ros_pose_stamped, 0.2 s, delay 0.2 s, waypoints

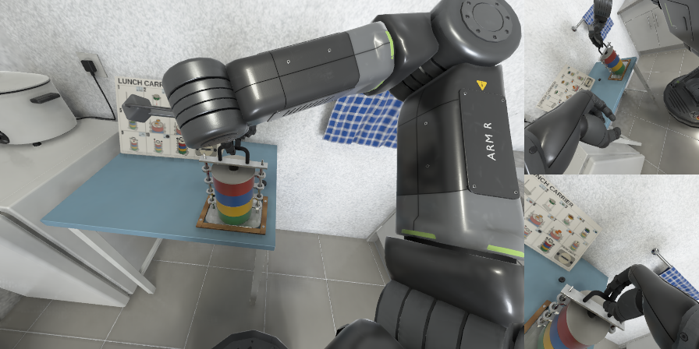R 466 -181 1054, 25 -21 -95, 77 -54 32, 6, tips 15 35 124, 23 55 125, 6 55 125, -10 43 56, -22 42 51. L 394 338 1102, 0 -1 -100, -25 97 -1, 5, tips 15 -32 124, 15 -62 126, 6 -43 74, -10 -40 66, -22 -39 59. Base. Head -31 35. Camera 144 -44 1281, 61 -43 -67, -52 -85 8
right_pose: {position: {x: 0.4661, y: -0.1812, z: 1.0542}, orientation: {x: 0.876, y: 0.453, z: 0.061, w: 0.153}}
right_gripper: {position: 0.0056}
right_thumb: {thumb_x: 0.0149, thumb_y: 0.0345, thumb_z: 0.1243}
right_index: {index_x: 0.0231, index_y: 0.0552, index_z: 0.1250}
right_middle: {middle_x: 0.0059, middle_y: 0.0551, middle_z: 0.1251}
right_ring: {ring_x: -0.0099, ring_y: 0.0427, ring_z: 0.0556}
right_little: {little_x: -0.0221, little_y: 0.0420, little_z: 0.0511}
left_pose: {position: {x: 0.3939, y: 0.3382, z: 1.1015}, orientation: {x: 0.128, y: -0.992, z: 0.004, w: 0.001}}
left_gripper: {position: 0.0054}
left_thumb: {thumb_x: 0.0154, thumb_y: -0.0322, thumb_z: 0.1244}
left_index: {index_x: 0.0153, index_y: -0.0617, index_z: 0.1258}
left_middle: {middle_x: 0.0063, middle_y: -0.0434, middle_z: 0.0745}
left_ring: {ring_x: -0.0097, ring_y: -0.0402, ring_z: 0.0659}
left_little: {little_x: -0.0215, little_y: -0.0394, little_z: 0.0595}
base: {forward: 0.0000, left: 0.0000, turn_left: 0.000}
head: {pan: -0.548, tilt: 0.604}

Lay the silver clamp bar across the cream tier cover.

right_pose: {position: {x: 0.4659, y: -0.1818, z: 1.0533}, orientation: {x: 0.877, y: 0.452, z: 0.064, w: 0.151}}
right_gripper: {position: 0.0114}
right_thumb: {thumb_x: 0.0150, thumb_y: 0.0313, thumb_z: 0.1244}
right_index: {index_x: 0.0235, index_y: 0.0587, index_z: 0.1249}
right_middle: {middle_x: 0.0061, middle_y: 0.0585, middle_z: 0.1252}
right_ring: {ring_x: -0.0100, ring_y: 0.0425, ring_z: 0.0557}
right_little: {little_x: -0.0217, little_y: 0.0421, little_z: 0.0513}
left_pose: {position: {x: 0.3932, y: 0.3382, z: 1.1018}, orientation: {x: 0.128, y: -0.992, z: 0.003, w: 0.001}}
left_gripper: {position: 0.0056}
left_thumb: {thumb_x: 0.0152, thumb_y: -0.0317, thumb_z: 0.1245}
left_index: {index_x: 0.0153, index_y: -0.0616, index_z: 0.1258}
left_middle: {middle_x: 0.0061, middle_y: -0.0435, middle_z: 0.0744}
left_ring: {ring_x: -0.0098, ring_y: -0.0402, ring_z: 0.0666}
left_little: {little_x: -0.0212, little_y: -0.0387, little_z: 0.0597}
base: {forward: 0.0005, left: 0.0003, turn_left: 0.000}
head: {pan: -0.543, tilt: 0.604}
